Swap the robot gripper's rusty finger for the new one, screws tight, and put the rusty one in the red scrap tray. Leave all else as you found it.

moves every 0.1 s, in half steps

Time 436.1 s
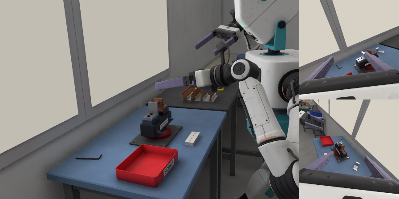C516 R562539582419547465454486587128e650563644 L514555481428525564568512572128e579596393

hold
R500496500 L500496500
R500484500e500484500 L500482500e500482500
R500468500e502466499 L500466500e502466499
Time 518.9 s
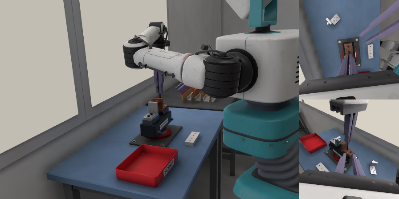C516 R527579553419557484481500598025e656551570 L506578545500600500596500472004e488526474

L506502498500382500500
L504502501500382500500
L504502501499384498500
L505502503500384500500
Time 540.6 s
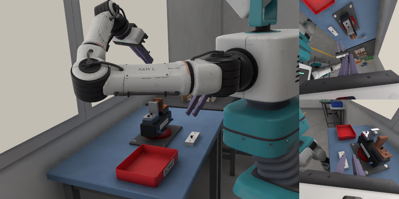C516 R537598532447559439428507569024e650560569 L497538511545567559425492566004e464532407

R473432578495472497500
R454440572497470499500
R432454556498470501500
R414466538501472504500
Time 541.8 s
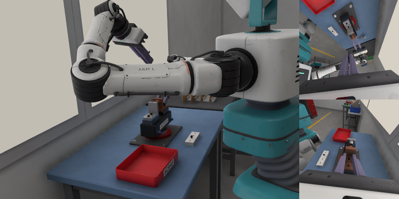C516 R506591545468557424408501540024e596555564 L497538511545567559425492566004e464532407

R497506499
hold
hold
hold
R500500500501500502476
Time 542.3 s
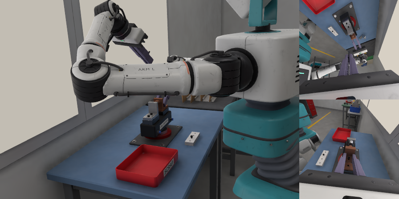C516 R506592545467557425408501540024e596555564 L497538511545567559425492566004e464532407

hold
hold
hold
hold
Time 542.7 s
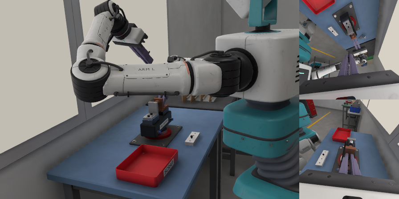C516 R506592545467557425408500540008e596555564 L497538511545567559425492566004e464532407

hold
R500498500
R500496500
R500494500
R500492500
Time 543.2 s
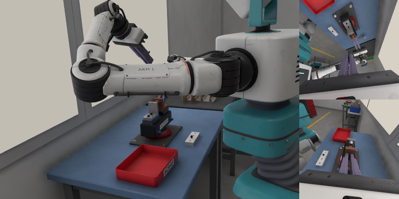C516 R506591545467557425408500540008e596555565 L497538511545567559425492566004e464532407

R500490500
R500488500
R503480501502502499500
R506466506504506499500
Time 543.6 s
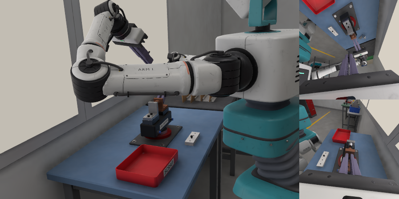C516 R506587545466558426409500541008e597554565 L497539511545567559425492566004e464532407

R515456514510514497500
R532452521514526498500
R549464516516534499500
R563492501513536500500
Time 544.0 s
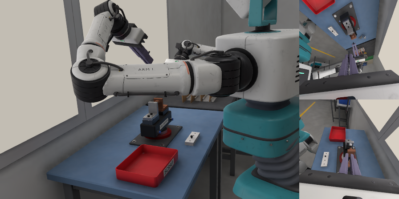C516 R514579548453566441420495559008e614550572 L497538511545567559425492566004e464532407

R572522481506532500500e633504516
R572548462499526503500e625514502
R568564451495520504500e612526489
R562574444491516505500
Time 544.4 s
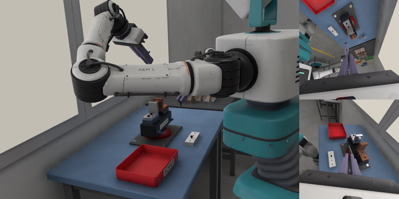C516 R529590540441565452433494574008e641554573 L497538511545567559425492566004e464532407

R555576442489514506500
R551578442489512504500
R542574449489508504500
R530564463490506503500
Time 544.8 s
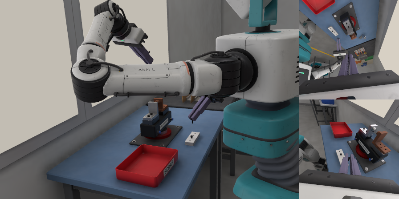C516 R539606529435558452440498580008e657559567 L497538511545567559425492566004e464532407

R519552479
R508534491
R501520497
R500510500
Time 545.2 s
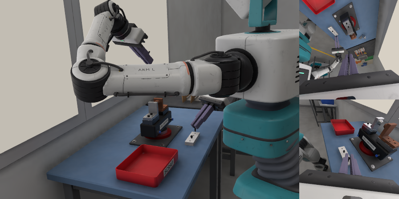C516 R540613527434558452440499580008e659562565 L497539511545567559425492566004e464532407

hold
hold
R499502498498502501500
R497504499
R500506500
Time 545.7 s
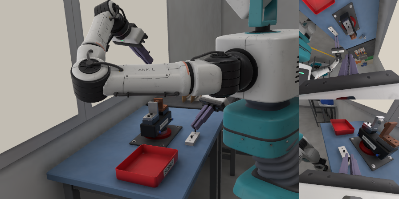C516 R540614527433557452441500581008e659562565 L497538511545567559425492566004e464532407

R500506500
R500508500
R500508500
hold
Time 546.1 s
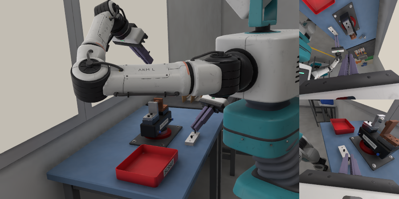C516 R540615527433557452441500581008e659563565 L497538511545567559425492566004e464532407

R500502500
hold
hold
R500504500
R500508500
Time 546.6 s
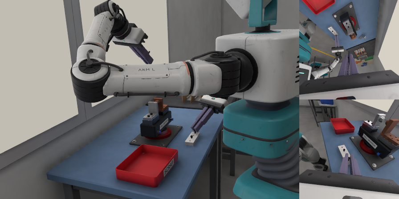C516 R540616527433557452441500581008e659563565 L497538511545567559425492566004e464532407

R500510500
R500508500
R500504500
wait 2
R500500500500500500540
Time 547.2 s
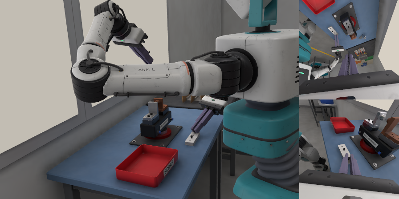C516 R540617527433557452441500581008e659564565 L497538511545567559425492566004e464532407

R500500500500500500540
R500500500500500500540
R500500500500500500539
hold
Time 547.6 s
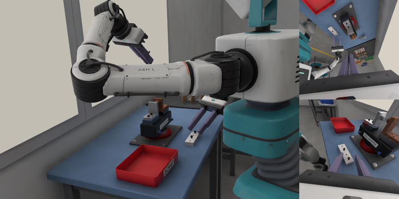C516 R540617527433557452441500581048e659564565 L497538511545567559425492566004e464532407

hold
hold
hold
R500496500
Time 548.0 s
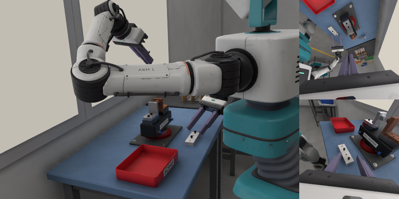C516 R540617527433557452441500581062e659564565 L497538511545567559425492566004e464532407

R503486501
R500468506498498501500
R495446510497494499500
R485424513496488495500
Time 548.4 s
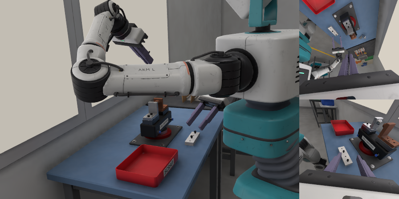C516 R540611528435557450440501580062e659562566 L497538511545567559425492566004e464532407

R472406517496482493500e447478525
R459398524496478493500e421476530
R450398529496474493500e400478528
R441406532496470495500e385478522
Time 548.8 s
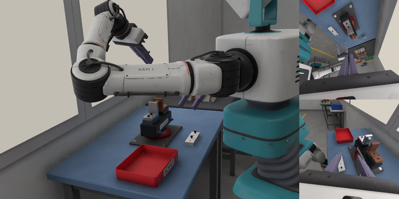C516 R532589533447558439428506569062e643557572 L497539511545567559425492566004e464532407

R429420533497468499500
R421442534499470503500
R415474529502472506500
R416504521505474509500
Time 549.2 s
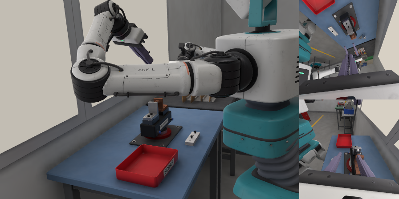C516 R518576539460557428415507552062e613552572 L497538511545567559425492566004e464532407

R427532509505480509500
R448548500504490507500
R470552493504496505500
R486546490
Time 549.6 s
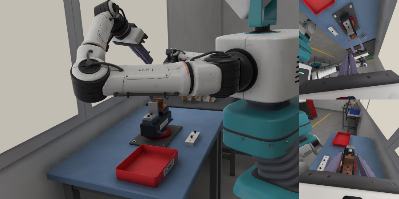C516 R504582540467556424408501540062e596552565 L497539511545567559425492566004e464532407

R493532490
R496518493
hold
hold
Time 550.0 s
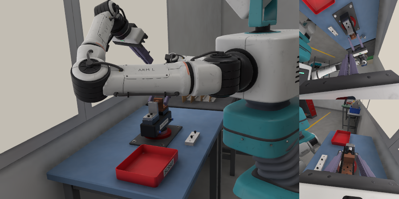C516 R503588538467557425408500540062e596554565 L497538511545567559425492566004e464532407

hold
R501502502500500500460
R501502502500500500460
R500500500500500500460
hold
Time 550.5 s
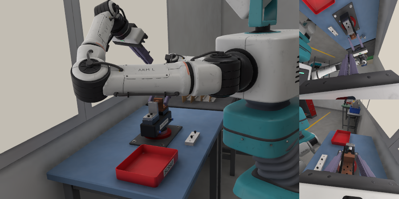C516 R503588539467557425408500540062e596555565 L497539511545567559425492566004e464532407

hold
R500500500500500500460
R500500500500500500490
R500500500500500500490
R500498500500500500490
R500492500
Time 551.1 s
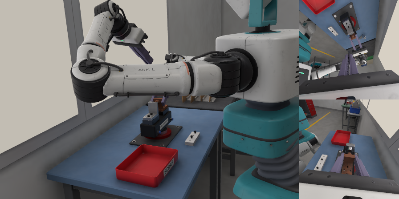C516 R503588539467557425408500540040e596555565 L497539511545567559425492566004e464532407

R502484499
R508470498501500497500
R522464491504500494500
R545464477509502489500
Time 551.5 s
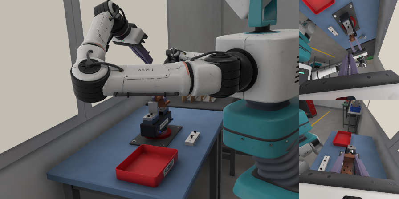C516 R506583537469560427409502541040e598552566 L497539511545567559425492566004e464532407

R565474460512502486500
R575484438512500484500
R575494419511498482500
R566504405510498484500e533486512
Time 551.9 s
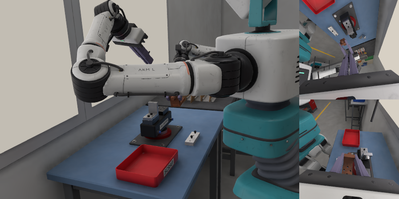C516 R522581522476571433410509542040e610550571 L497538511545567559425492566004e464532407

R553508397507500489500
R540514390506500492500
R529518388502500493500
R516522386501498496500
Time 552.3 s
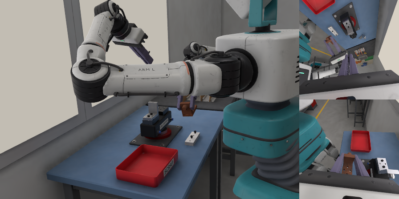C516 R529585498480574436411513543040e611549572 L497539511545567559425492566004e464532407

R505524385
R492526385498500501500
R479528389496500506500
R462530395494500508500
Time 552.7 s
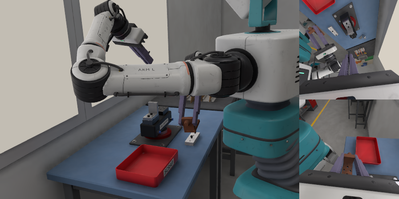C516 R527591474479573435410512542040e600552567 L497539511545567559425492566004e464532407

R442530405492500509500
R424530420491500511500
R408526437490500516500
R394522458488500516500
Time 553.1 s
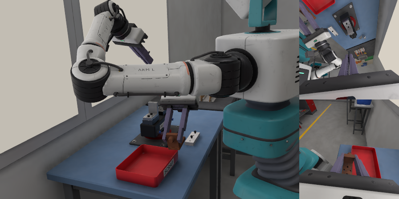C516 R510598458474566430409507541040e585560556 L497538511545567559425492566004e464532407

R390522479488500516500
R399526495488500516500
R420532500492502513500
R451544503496502508500
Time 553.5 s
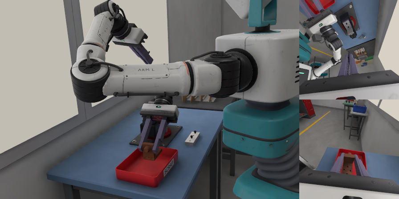C516 R491604456468558425408501540040e578568545 L497539511545567559425492566004e464532407

R475550502
R490546503499502503500
R499534503
R501522502
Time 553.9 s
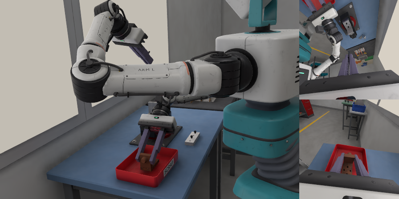C516 R489614457467557425409500541040e578573541 L497539511545567559425492566004e464532407

R500510500
R500502500
hold
hold
R500502500500500500526
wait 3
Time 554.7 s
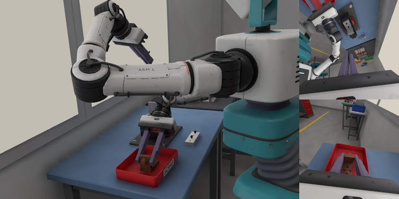C516 R489614456466557425409500541040e579574541 L497538511545567559425492566004e464532407

hold
hold
hold
hold
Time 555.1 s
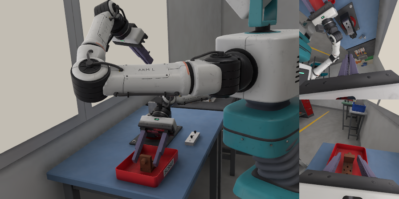C516 R489614456466557425409500541066e579574540 L497539511545567559425492566004e464532407

R501496502
R501486504
R504470507
R508452512498500501500
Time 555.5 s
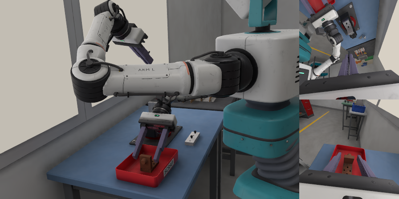C516 R489610458466557425409500541066e579573542 L497538511545567559425492566004e464532407

R517438522492502501500
R535430531481508500500
R553428542469512502500
R566426554459516503500
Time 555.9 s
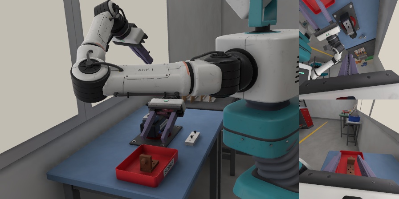C516 R498595465460544419412506547066e589573552 L497538511545567559425492566004e464532407

R571428565454518502500
R571432576454518500500
R567438585456518500500
R560442594460516498500
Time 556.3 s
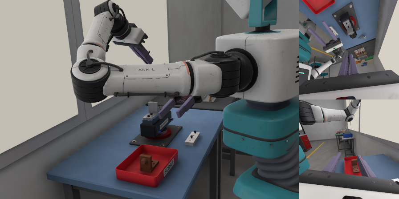C516 R513580483448517416420522555066e617582559 L497538511545567559425492566004e464532407

R553448600463516497500
R547456607469516495500
R539464614473514494500
R532472618477514493500
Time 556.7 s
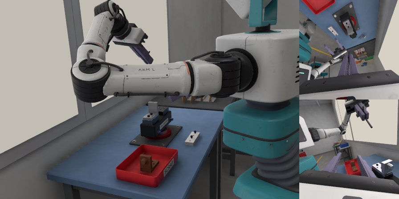C516 R523571506438501421427538558066e637583559 L497538511545567559425492566004e464532407

R523480623482516491500
R515488625488516489500e538470513
R508496628492516488500
R502506630498516486500
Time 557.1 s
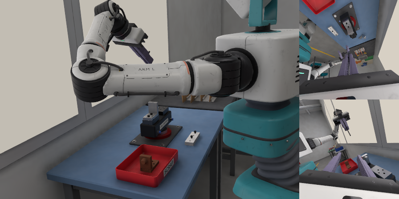C516 R527569534429501429439548562066e646577562 L497538511545567559425492566004e464532407

R495516628505518484500
R486522626512518484500
R479532624518518484500
R472544621525520481500
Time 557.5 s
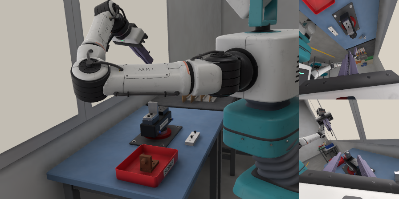C516 R523575561422517440454548575066e644571566 L497539511545567559425492566004e464532407

R466554616532520481500
R458562612539520483500
R453572608547522483500
R448578599553522483500
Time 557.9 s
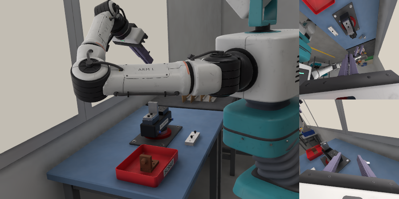C516 R515589585418543462471527592066e634565570 L497539511545567559425492566004e464532407

R448578586552518485500
R451574564545514490500
R461562542534510493500
R475542521520506496500
